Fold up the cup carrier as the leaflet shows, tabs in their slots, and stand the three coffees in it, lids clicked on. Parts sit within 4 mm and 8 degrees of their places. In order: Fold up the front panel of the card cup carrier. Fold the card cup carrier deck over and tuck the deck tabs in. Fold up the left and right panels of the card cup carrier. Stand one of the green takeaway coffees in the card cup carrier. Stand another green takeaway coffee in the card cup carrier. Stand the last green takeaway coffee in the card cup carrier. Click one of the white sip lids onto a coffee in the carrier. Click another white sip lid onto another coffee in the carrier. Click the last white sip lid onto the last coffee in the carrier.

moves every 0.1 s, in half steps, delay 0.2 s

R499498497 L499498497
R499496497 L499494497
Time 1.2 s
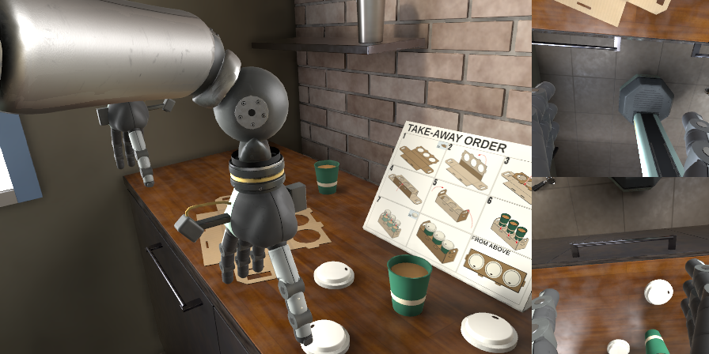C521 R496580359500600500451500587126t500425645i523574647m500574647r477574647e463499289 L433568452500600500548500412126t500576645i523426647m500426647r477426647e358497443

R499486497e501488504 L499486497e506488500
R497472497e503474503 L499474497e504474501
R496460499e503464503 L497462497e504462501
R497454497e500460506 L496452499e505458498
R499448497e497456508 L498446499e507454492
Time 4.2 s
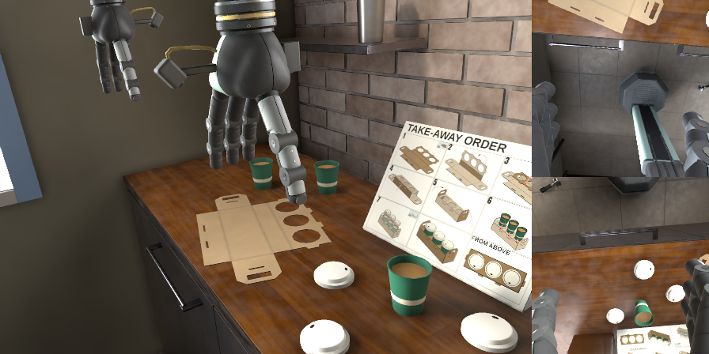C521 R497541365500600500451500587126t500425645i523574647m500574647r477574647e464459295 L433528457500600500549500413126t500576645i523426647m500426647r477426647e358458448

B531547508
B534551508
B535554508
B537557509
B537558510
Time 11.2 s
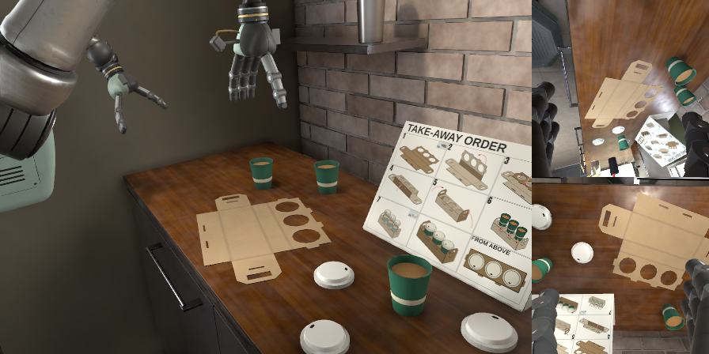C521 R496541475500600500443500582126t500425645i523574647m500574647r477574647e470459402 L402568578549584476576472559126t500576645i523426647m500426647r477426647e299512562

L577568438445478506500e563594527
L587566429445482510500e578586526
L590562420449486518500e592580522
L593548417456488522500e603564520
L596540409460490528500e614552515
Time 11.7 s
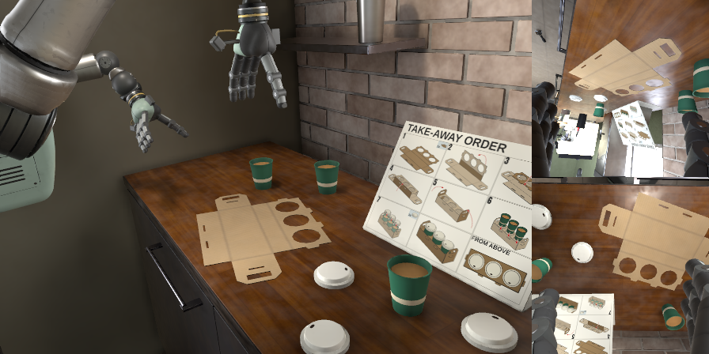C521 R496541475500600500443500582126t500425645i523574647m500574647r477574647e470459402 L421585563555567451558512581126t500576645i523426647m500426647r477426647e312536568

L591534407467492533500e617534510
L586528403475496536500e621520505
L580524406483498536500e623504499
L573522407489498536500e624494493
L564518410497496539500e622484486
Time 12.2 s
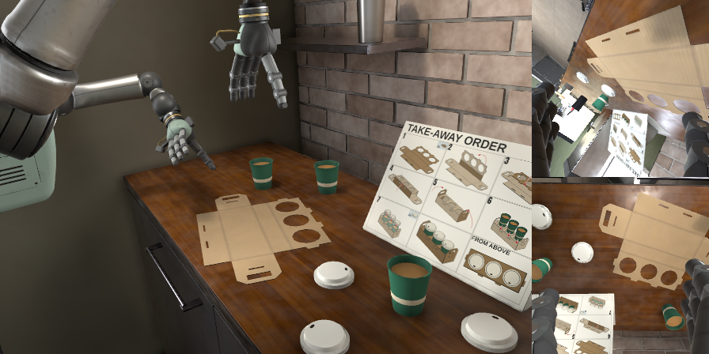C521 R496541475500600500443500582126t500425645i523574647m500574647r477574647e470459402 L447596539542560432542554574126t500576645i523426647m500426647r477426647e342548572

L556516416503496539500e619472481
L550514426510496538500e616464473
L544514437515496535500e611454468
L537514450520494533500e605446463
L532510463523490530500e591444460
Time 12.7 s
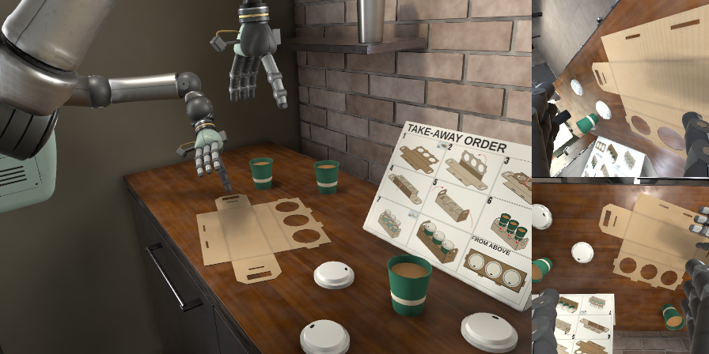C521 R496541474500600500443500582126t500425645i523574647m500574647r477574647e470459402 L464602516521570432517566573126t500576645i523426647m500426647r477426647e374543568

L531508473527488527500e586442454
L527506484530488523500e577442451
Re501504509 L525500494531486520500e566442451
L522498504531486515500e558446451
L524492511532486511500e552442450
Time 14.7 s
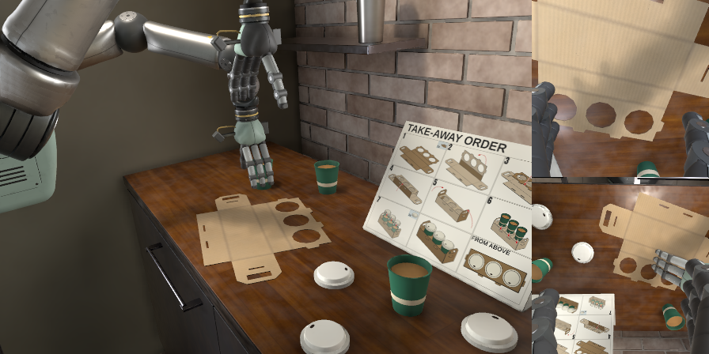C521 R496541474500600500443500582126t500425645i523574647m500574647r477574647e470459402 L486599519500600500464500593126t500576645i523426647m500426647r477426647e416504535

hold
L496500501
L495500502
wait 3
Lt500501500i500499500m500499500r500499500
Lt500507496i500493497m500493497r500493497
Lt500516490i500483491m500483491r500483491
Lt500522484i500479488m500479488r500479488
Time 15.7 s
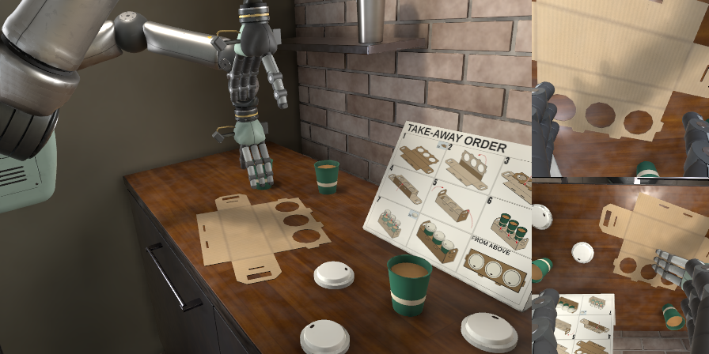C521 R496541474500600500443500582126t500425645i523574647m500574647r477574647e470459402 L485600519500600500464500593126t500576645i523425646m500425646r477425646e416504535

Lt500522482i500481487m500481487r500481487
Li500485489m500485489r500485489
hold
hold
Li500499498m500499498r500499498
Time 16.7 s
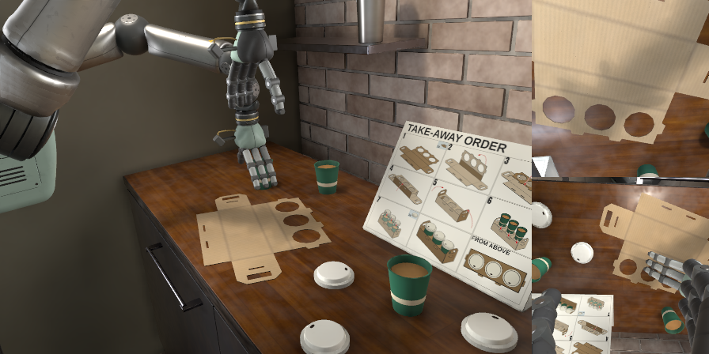C521 R494546474502600499439503579124t500428645i523569647m500569647r477569647e470460402 L485604519500600500464500593126t500600628i523402632m500402632r477402632e416505535

R439600499494470487500t500508500i500489500m500489500r500489500 L498562499t500487509i500510506m500510506r500510506
R437602497494470487500t500506499i500489499m500489499r500489499 L496540499t500487509i500509506m500509506r500509506
R437602499495470485500t500506499i500489499m500489499r500489499 L496518501t500488508i500510506m500510506r500510506
R437602499494470487500t500506500i500489500m500489500r500489500e504530573 Lt500495503i500510506m500510506r500510506
R437604499492470487500t500508499i500489500m500489500r500489500e494534587 Lt500494503i500506503m500506503r500506503
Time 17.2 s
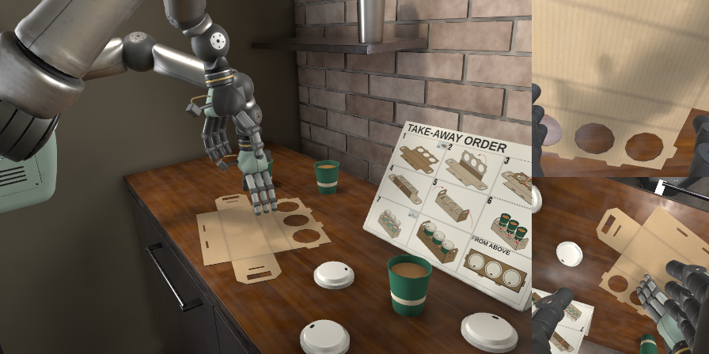C521 R479572473515599496422514560094t500441645i523553647m500553647r477553647e475466408 L485619519500600500464500593126t500583641i523417641m500417641r477417641e419516534

R439602499492470487500t500509499i500489500m500489500r500489500e488544598 Li500505503m500505503r500505503
R441600498490472488500t500510500i500488500m500488500r500488500e484552605 Lt500492503i500502500m500502500r500502500
R439602497490472488500t500510500i500488500m500488500r500488500e476562610 Lt500502499i500499500m500499500r500499500
R441600498490472488500t500510500i500490500m500490500r500490500e465572609 Lt500499500i500501500m500501500r500501500
R446590498491474488500t500510500i500495500m500495500r500495500e473586592 Lt500502500i500501501m500501501r500501501
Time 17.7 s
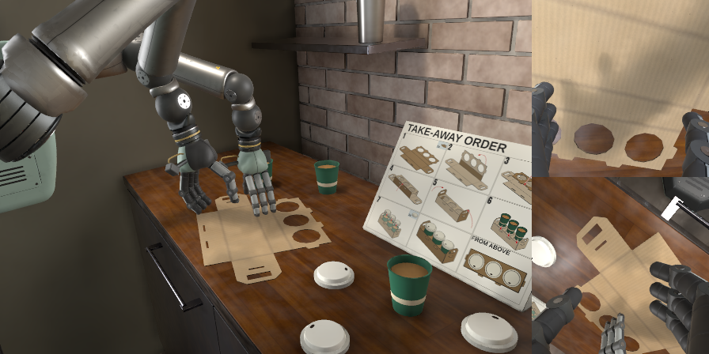C521 R463600473528596494411529535068t500451645i523537646m500537646r477537646e472476432 L485619519500600500464500593126t500575645i523426646m500426646r477426646e419516534

R458570498493480491500t500510500i500496500m500496500r500496500e490588564
R472546496496486494500t500511500e500568536 Li500501501m500501501r500501501
R487520495t500502500 Lt500499500
Rt500515497i500491498m500491498r500491498
R499498497t500502500i500499500m500499500r500499500
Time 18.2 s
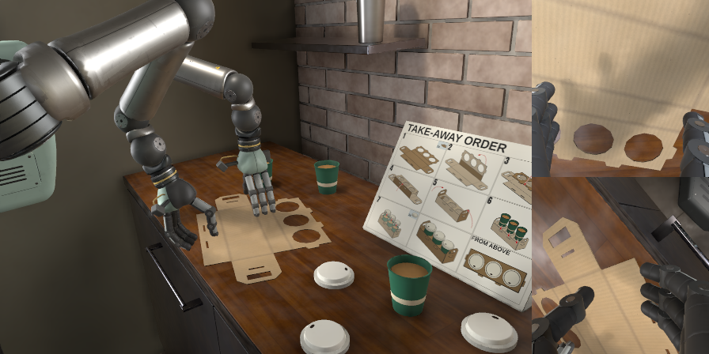C521 R452620473537593493409538515046t500465645i523528646m500528646r477528646e466496454 L485619519500600500464500593126t500577645i523426647m500426647r477426647e419516534

Rt500504500i500501500m500501500r500501500
Rt500500501i500504501m500504501r500504501
hold
hold
hold
R496516499 L499518496
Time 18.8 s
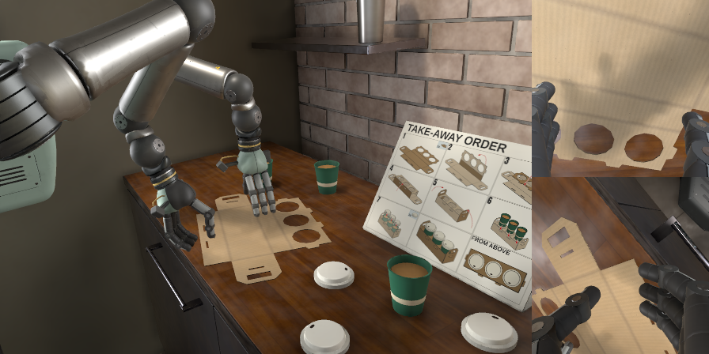C521 R452620473537593494409537516040t500470645i523528646m500528646r477528646e466497454 L485619519500600500464500593126t500576645i523426647m500426647r477426647e419516534

R496534499e513544505 L500538494
R496542499e518562504 L500550494500498500500
R498542499e513554505 L500552494
R498530499 L500542494
R498518499 L497530497
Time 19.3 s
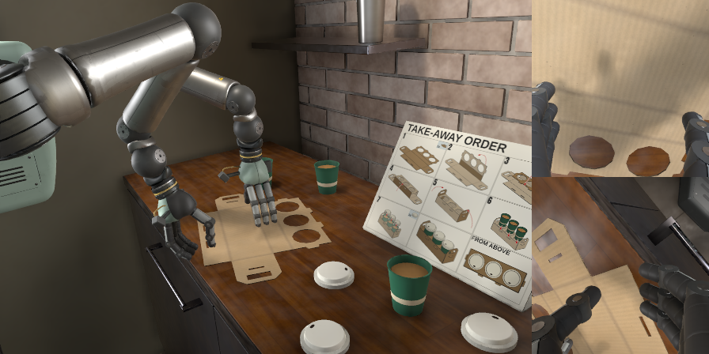C521 R451627473537593494409537516040t500470645i523528647m500528647r477528647e468505455 L486628518500600500463500593126t500576645i523426647m500426647r477426647e420521533

R499514497 L496520499
R501512498 L497518497
R508506501 L499518497
R516504502 L498522499500500500500
R522504504 L498524499
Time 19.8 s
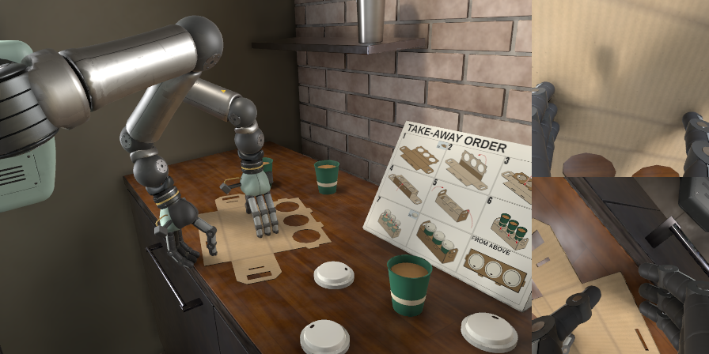C521 R452632473537593494409537516039t500470645i523527646m500527646r477527646e469510456 L486635518501600500463501593126t500576645i523426647m500426647r477426647e421527531

R526504505
Rr500502501 Lt500498501
Ri500496501r500501500
R515506505501500496500i500494501 Li500501500
Ri500493501
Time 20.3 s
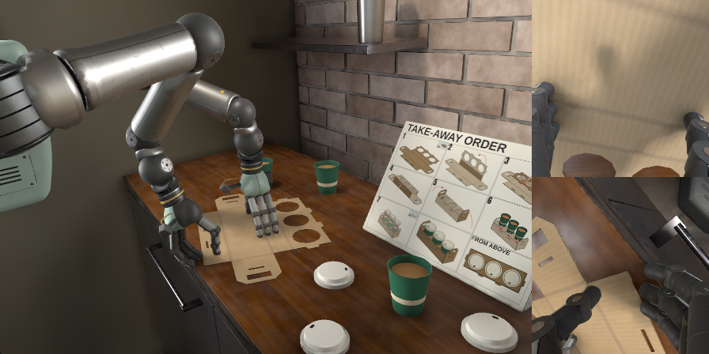C521 R454631473535593493408536515040t500470645i523533646m500528647r477528647e471510454 L486635518501600499463501593126t500577644i523425646m500426647r477426647e421528531

Ri500492501 Lm500501500
Ri500490501 Lt500497501
R513506505i500489501
R508500503i500488501 Li500502501r500501500
R502496501i500488500 Lt500497502
R496494501i500487499 Lt500496502
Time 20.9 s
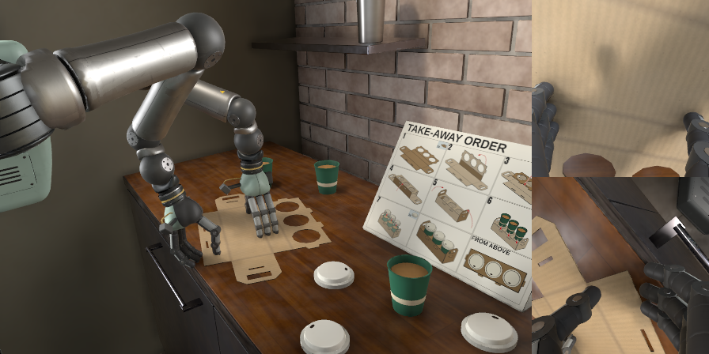C521 R454631473535593492408536515040t500470645i523533647m500528647r477528647e471510454 L486635518501600499463501593126t500577644i523425646m500425646r477425646e421528530

R492494499
R486500497i500499499 Lm500502501
R490508499i500505500 Li500503502
R500508500i500507500
R511502500 Lt500495502
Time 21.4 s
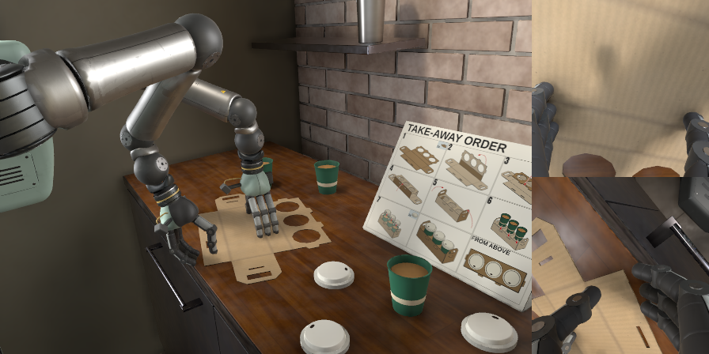C521 R451631473537593494408537515040t500470645i523522647m500528647r477528647e469510456 L486635518501600499464501593126t500577644i523425646m500425646r477425646e421527531

R516500502
R516500503 Lr500502501
R516500503
R515500501 L497522497i500504501
R512500502r500499500
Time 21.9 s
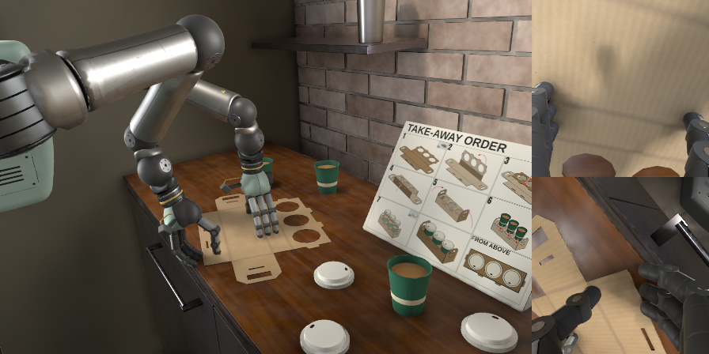C521 R454631473537593494409537515040t500470645i523528647m500528647r477529646e470510455 L486635518500600499464501593126t500576644i523425647m500425646r477425646e421527531

Rr500497500 Lt500495503m500503502
Rr500495500 Li500504502r500502501
Lt500494503
Rr500494500
Rr500493500
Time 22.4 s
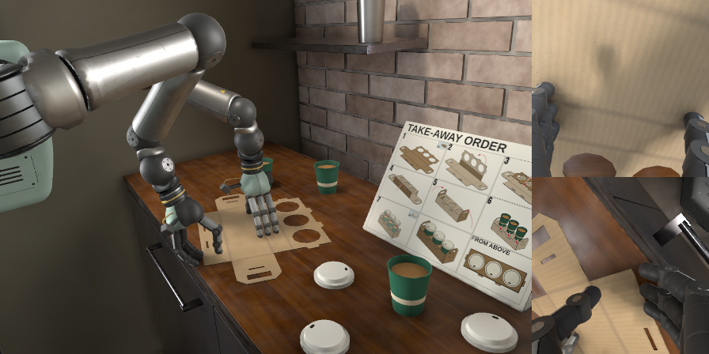C521 R455631473536593494408537515040t500470645i523528647m500528647r477532646e471510454 L486635518501600499463501593126t500577645i523426646m500426647r477426647e421527531

Lt500494502
R508502503r500492500
R510500501r500492500
R510498501r500491500 Lt500493502
R509496503r500490499 Lm500503500
R509494503r500489498
R509492503r500488498 Lt500493503
R509490503r500487497
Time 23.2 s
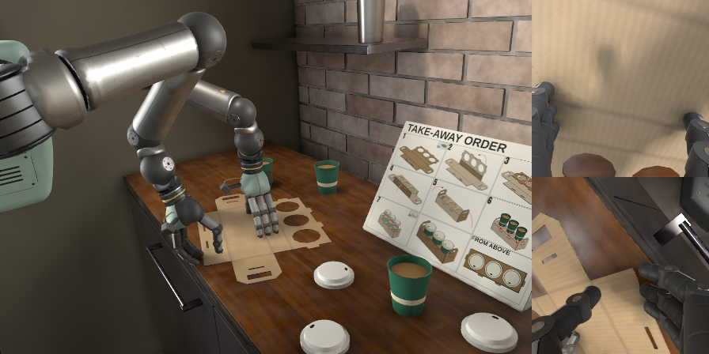C521 R455631473536593494408537514040t500470645i523528647m500528647r477532648e472509453 L486635518501600499463501593126t500576644i523425647m500426647r477426646e421528531

R510490501r500486497 Li500505501
R510488501r500485496
R511488504r500485496 Lt500492503r500502501
R511486504r500484496 Lt500492504i500505502m500503502
R511486504r500484496
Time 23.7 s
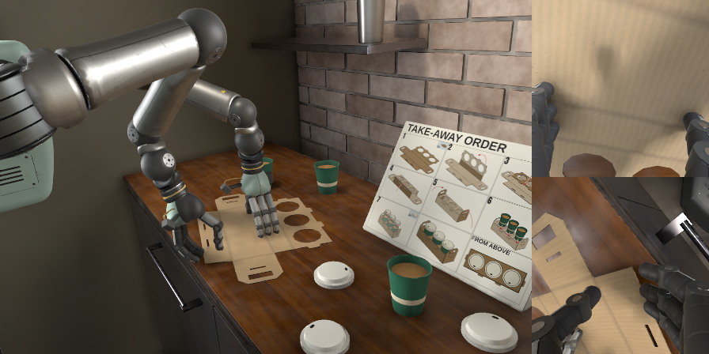C521 R456628474536593494408537514040t500470645i523528647m500528647r477532648e472507453 L486635518501600499463501593126t500577644i523425646m500426646r477426646e421528531

R506488500r500499500
R506488500r500508502e499484496
R504492501r500510502 Lt500492503
R500496500 Li500505503
hold
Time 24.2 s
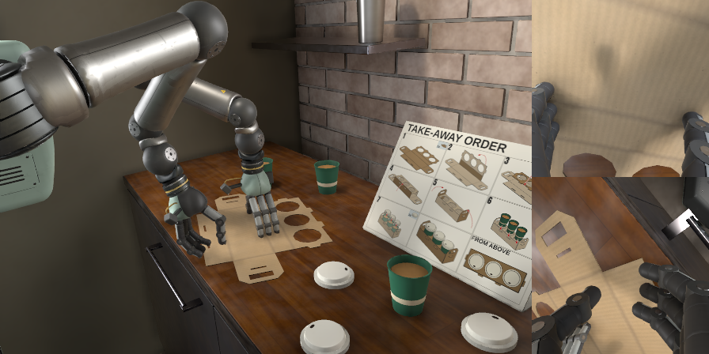C521 R458625474537593494409537515040t500470645i523528647m500528647r477521645e472504451 L486635518501600500463501593126t500576645i523426646m500426647r477426647e421527531

Lt500492503i500506503
hold
Li500506502
hold
R502502501
Li500506502
hold
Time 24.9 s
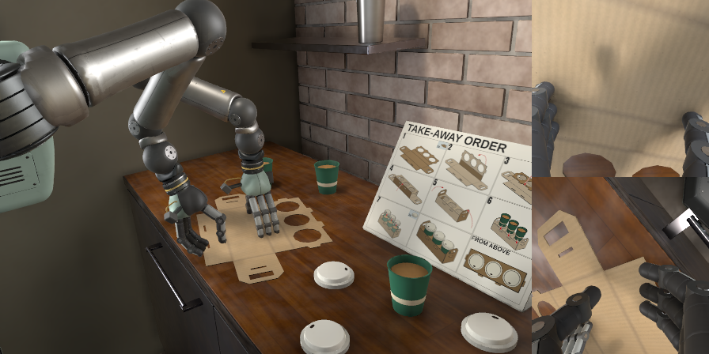C521 R458625474537593494409538515040t500470645i523528647m500528647r477527646e472503451 L486635518501600499463501593126t500576645i523425647m500426647r477426647e421527531

Lm500504502
hold
R491506497 Li500507502
R473520492
R467528492 Lt500491502m500504501
R474526495
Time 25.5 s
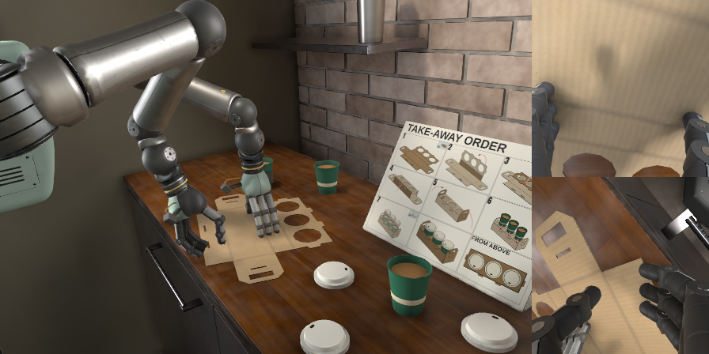C521 R457626474537593494409538515040t500470645i523528647m500528647r477527646e472504452 L486635518501600499463501593126t500576645i523426646m500426647r477426647e421527531

R486522497
R496518499 Lt500491503
R504514499 Li500507503r500503501
R510508501 Lt500490504
R516506502r500502501
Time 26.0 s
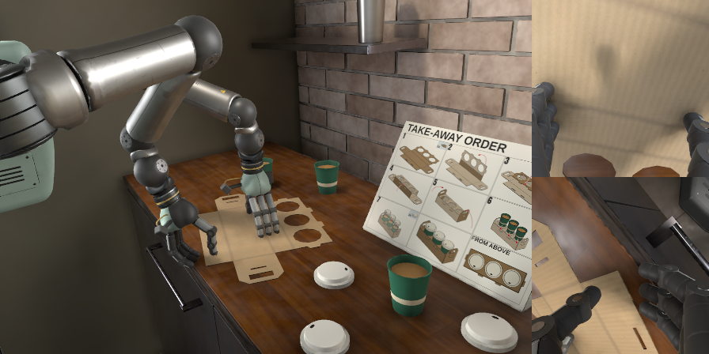C521 R452632473537593494409538515039t500470645i523527646m500527646r477527646e469510456 L486635518501600499463501593126t500576644i523426646m500426646r477426647e421527531

R520504503m500502501
R522506504i500501501 Lt500490505i500507503
R524506504m500502501r500502501
R523506506i500497501
R521508506i500494501 Li500507503m500504502
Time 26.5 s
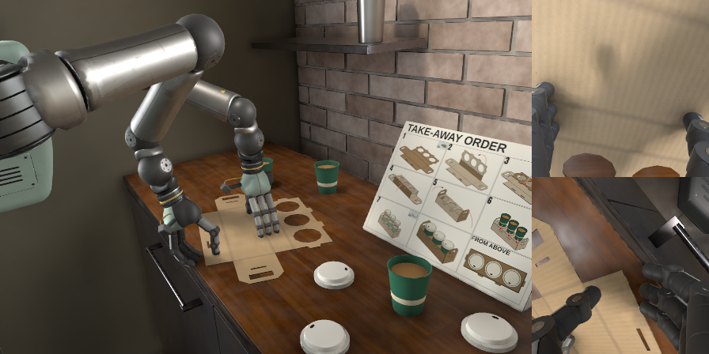C521 R453632473535593493408536515040t500470645i523532646m500528647r477528646e471510454 L486635518501600499463501593126t500576645i523426646m500426646r477426647e421528531

R517510506504502495500i500492501m500499499
R517510506i500490501
Ri500489501
Ri500488501
Ri500486500
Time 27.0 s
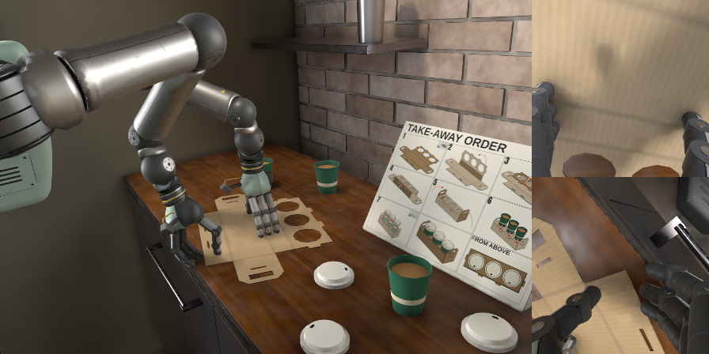C521 R454631473534594492407535515040t500470645i523535646m500528646r477528647e472510453 L486635518501600500463501593126t500576645i523426647m500426647r477426647e421528530

R513506507i500485500 Lt500491503
R507500505i500484500 Li500508502
R501494503i500484499
R496492501i500484498r500499499
R490496499i500488498
R486504497i500504500 Lm500505501
R494508498i500509500 Lr500502501
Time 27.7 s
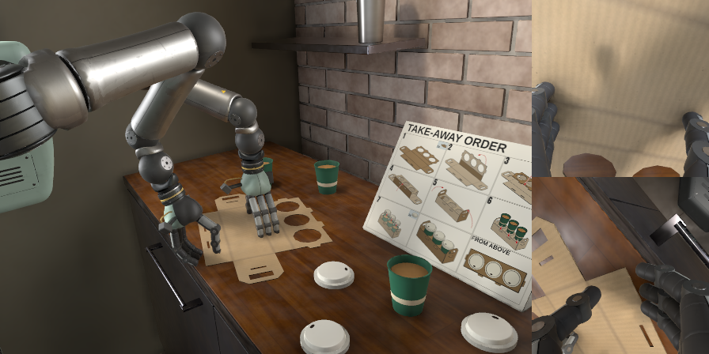C521 R454630473536593493408536516040t500470645i523521647m500528646r477529647e471509454 L486635518501600499463501593126t500576645i523426646m500426647r477426647e421528531

R506506500
R514502503i500505500
R516500503 Li500507503
R514500503 Lt500490504
R515500501e504492495 Lm500504502
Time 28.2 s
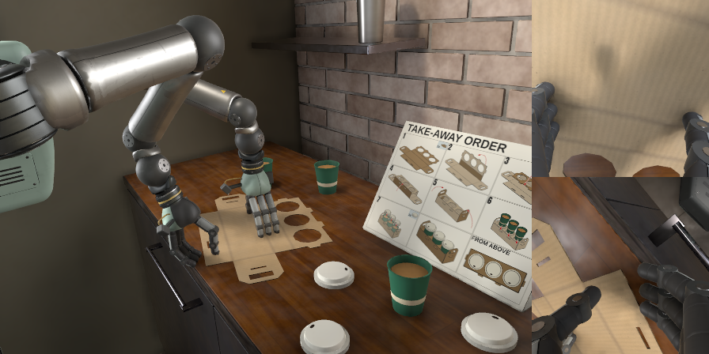C521 R453631473537593494409537516040t500470645i523527646m500528646r477528646e470510455 L486635518501600499463501593126t500576645i523426646m500426646r477426647e421527531

R512498502
R510500501r500498500 Li500508503
Rr500496500
Rr500495500
Rr500494500
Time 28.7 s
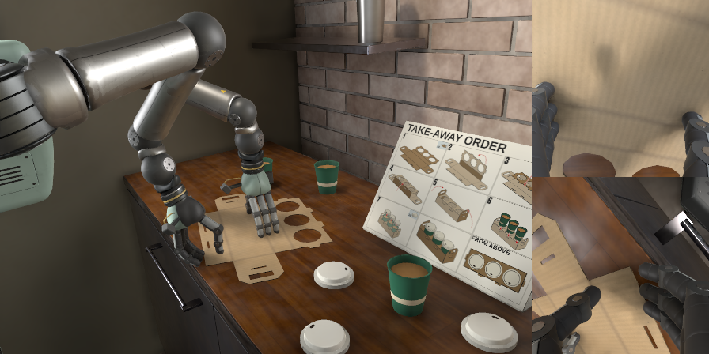C521 R456631474536593494408537515040t500470645i523527646m500528646r477532647e471509454 L486635518501600499463501593126t500576645i523426646m500426646r477426647e421527531

Rr500493500
Rr500492500 Lt500490503
Lm500504502
R512502502r500491499
Li500508504
R512498502r500490499 Lr500503501
R512496502 Lt500490504
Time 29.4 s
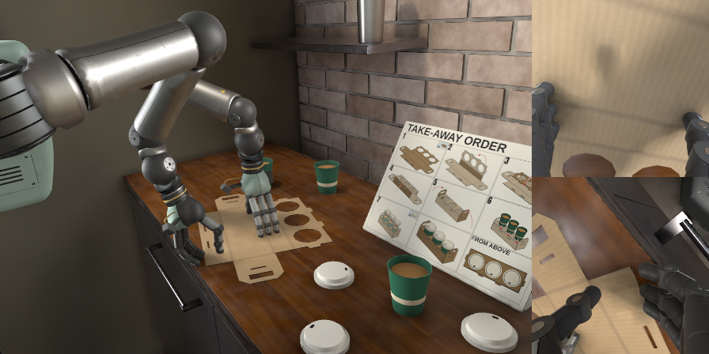C521 R456631474536593494408536515040t500470645i523527646m500528646r477532647e471509453 L486635518501600499463501593126t500576645i523426646m500426647r477426647e421528531

R511494504r500488498
R511492504r500486497
R511490504r500485497
R511488504r500483496 Li500508502
R511488504r500482496
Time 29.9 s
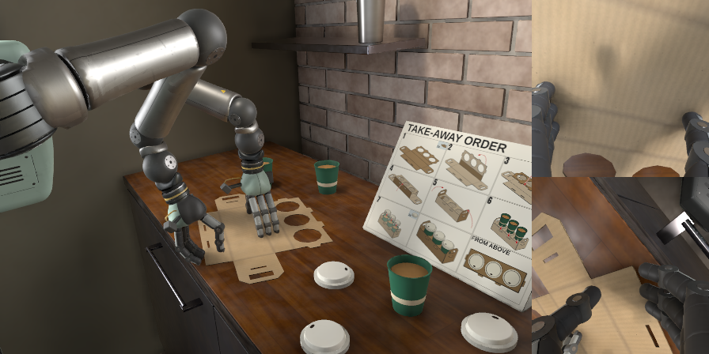C521 R456630474536593494408536515040t500470645i523527646m500528646r477534648e472508453 L486635518501600499463501593126t500576645i523426647m500426647r477426647e421527531

R513488505r500481495
R513486505r500480495
R515484505
R517484506r500479494
R515488505 Lt500490504
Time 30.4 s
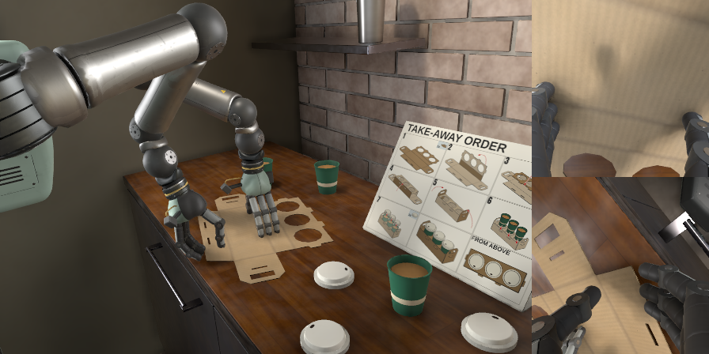C521 R457627474536593494408536514040t500470645i523527646m500528646r477532647e472505452 L487635518501600499462501593126t500576645i523426647m500426647r477426647e421528531

R513494505r500478494
Lr500502501
Rr500479494 Li500509502
Lm500504501
R513496505r500479494 L491524497i500509503
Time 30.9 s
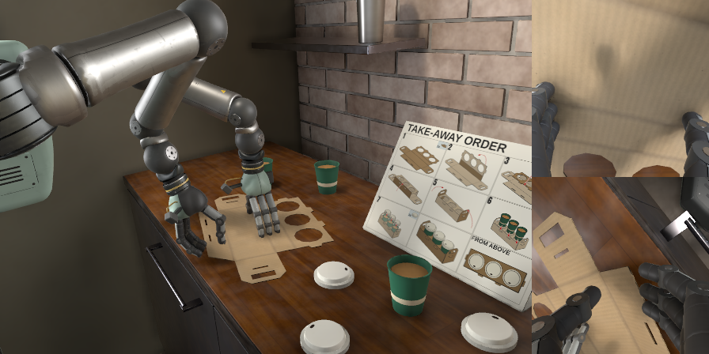C521 R458625474535593494408536514040t500470645i523527646m500528646r477530646e473504450 L487635518501600499462501592126t500576645i523426646m500426647r477426647e421528530

R518488504r500479495 L491528497
R521480506 L491530497
R528480506r500481496
R532482505
R537486505r500487497
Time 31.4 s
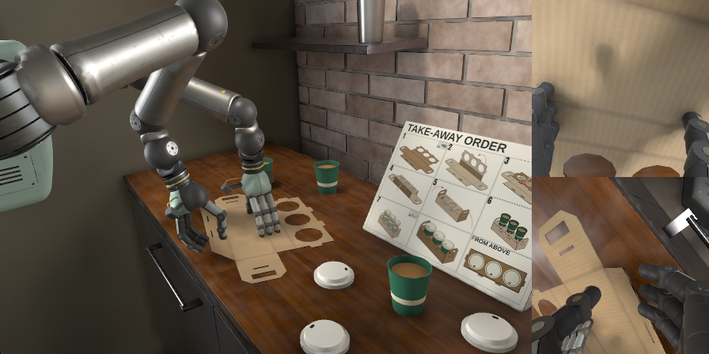C521 R459622475536593494408536514040t500470645i523527646m500528646r477524645e473501449 L487635518501600500462501592126t500575645i523426646m500426646r477426647e421528530

R539488503r500491498 Lm500505502
R535490504r500505502 Li500509504
R531490507r500514504
R531494507r500515504
R531496507r500511502
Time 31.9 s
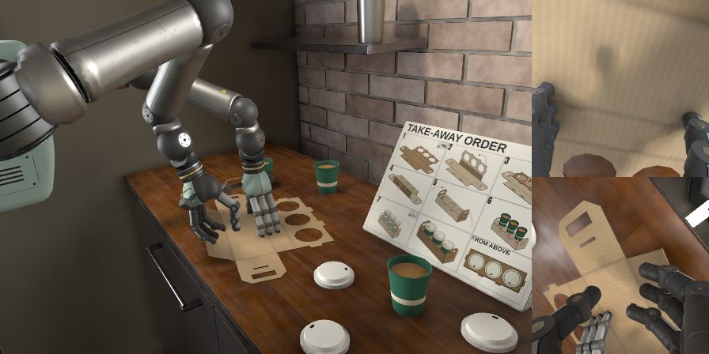C521 R468618476537593494409537516040t500470645i523528646m500528646r477514643e476498445 L487635518501600499462501592126t500576645i523426646m500426646r477426647e421528530

R531500507r500506501e505496491
R530504506e510506489
R530508506e521522482
R528512506e521528484
R526516505 Lt500491504
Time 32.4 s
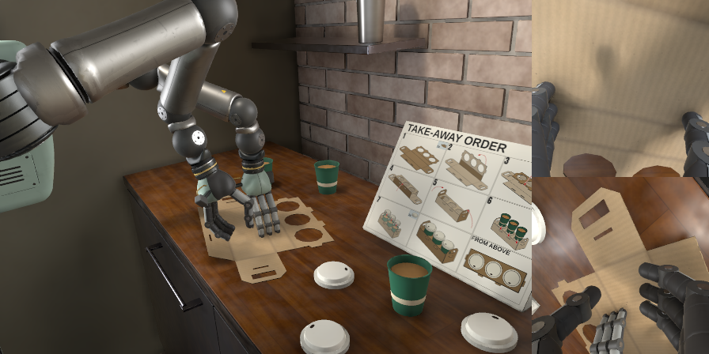C521 R476618478537593494409537516040t500470645i523528646m500528646r477528647e478498442 L487635518501600499462501592126t500576645i523426647m500426646r477426647e421528530

R523516506 Lr500503501
R522518504e513526492 Li500508503
R518520502e513528492
R516518503e514530490 Lm500504502
R511516504
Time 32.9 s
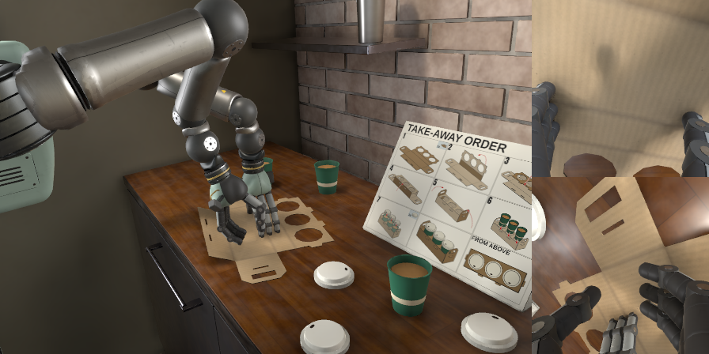C521 R482622479537593494409537516040t500470645i523528646m500528646r477528647e482504439 L487635518501600499462501592126t500576645i523426647m500426647r477426647e421528530

R508514503
R506508502 Lr500502500
hold
R500488500 Lt500490503i500507502
R498466499 Lm500503501
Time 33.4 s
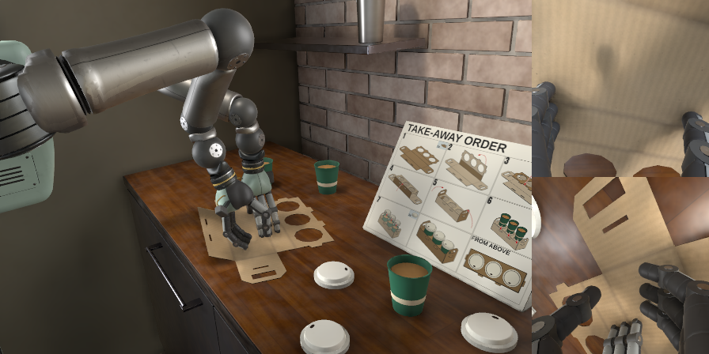C521 R485626480537593494409538516040t500470645i523528646m500528646r477528647e484509438 L487635518501600499462501592126t500576645i523426647m500426647r477426646e421528530

R498448499499500502500
R500440500499498504500
R515450501499490508500 Lm500504501r500501501
R533470501498480516500
R547488504496474522500 L491522495i500508503
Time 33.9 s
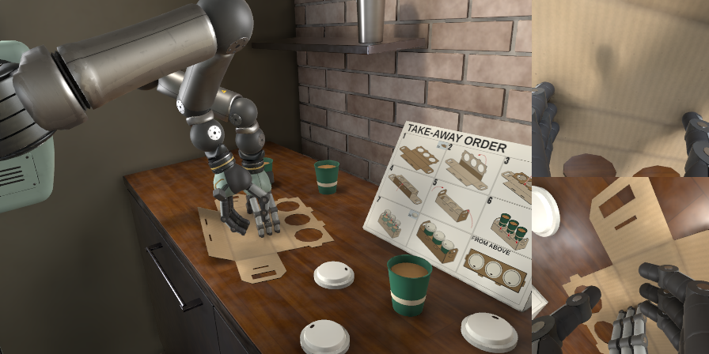C521 R485614480535593494408536514040t500470645i523528646m500528646r477528647e485502434 L487635518501600499462501593126t500576645i523426646m500426647r477426646e421528530

R554496504496470524500 L491506495e503494497
R552498504498470525500 L486496493501504498500r500502501e493486513
R548498502498470525500 L479488488504502489500t500492503i500507503
R545496503498470525500e512522483 L467486484506502479500m500501501r500500501
R545496503496470524500e511532493 L458488481506502470500t500499501i500501501m500498500r500499500
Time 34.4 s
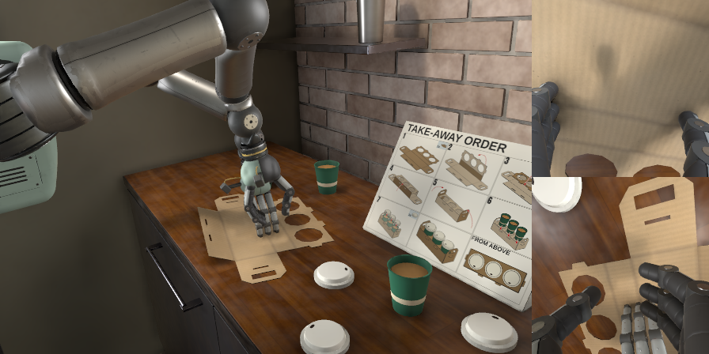C521 R498612481516599498402516489040t500470645i523528646m500528646r477528647e490499421 L486634517502600500463501593125t500571647i523430648m500429647r477427647e421525532

R552500504496470522500e508540507 L457492478508500465500t500506498i500495498m500497499
R557504506496470522500e499536527 L459496477507500462500t500507497i500493497
R563510508497474520500e491544550 L461500478506500466500t500507497
R573518511498480516500e482556568 L465502479506500470500
R570524512499486510500 L476508485506500479500
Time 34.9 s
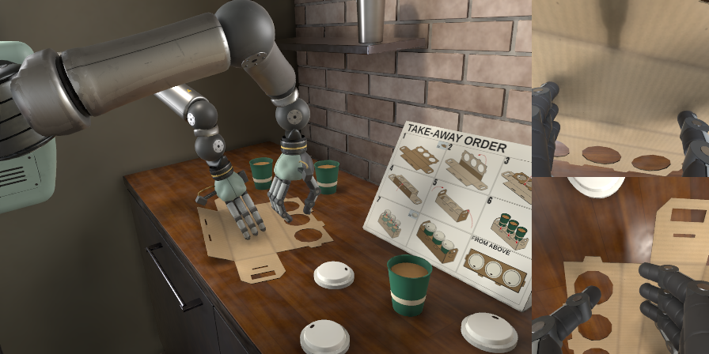C521 R513612482495600496408493462040t500470645i523528646m500528646r477528647e492506421 L476632512531595507464505593126t500572646i523428647m500427647r477427647e409522548

R562522511 L487518493
R543514509501498498500 L494522498
R520506503 L496528499
R504502499 L496532499
L496534501t500499501i500501501
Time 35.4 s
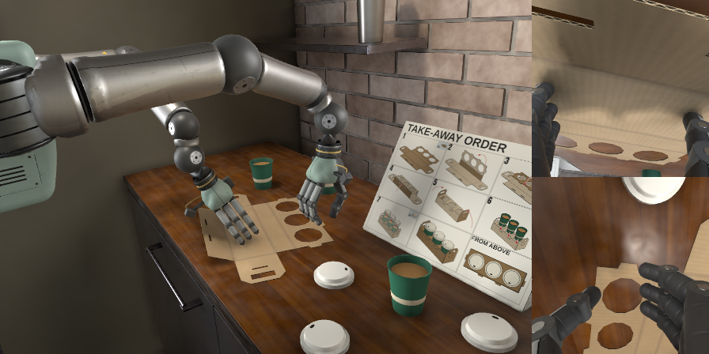C521 R528618485488599494412486455040t500470645i523528646m500528646r477528647e486519437 L473633509543590510464507593126t500577644i523425646m500426647r477426647e405525552

Lt500498501
hold
Lt500497501
Li500503502
R497498501 L496530501t500496502i500504502
R480486497 L497520501i500505502
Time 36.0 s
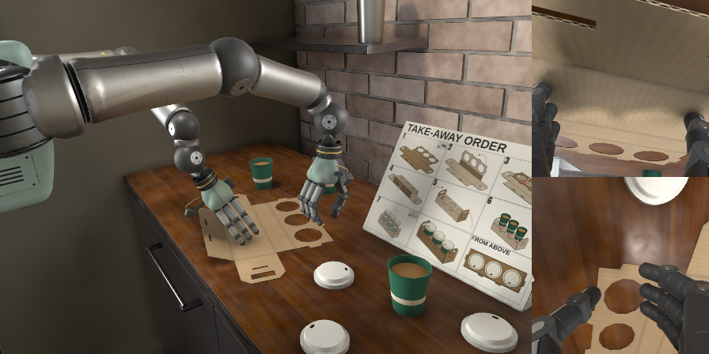C521 R528618485489599494412487455040t500470645i523528646m500528646r477528647e485520439 L473633509543590510464507593126t500577644i523424646m500426647r477426647e405525552

R458470493500498500500 L499506502
R436460490501500498500 L506496506498498506500t500496502i500506502
R414458486502506494500 L516490510496498511500t500496502
R402470482502516488500 L524490515494498521500i500505502e523488478
R395486479502522482500 L531494520494500530500t500501500i500501501e534488463
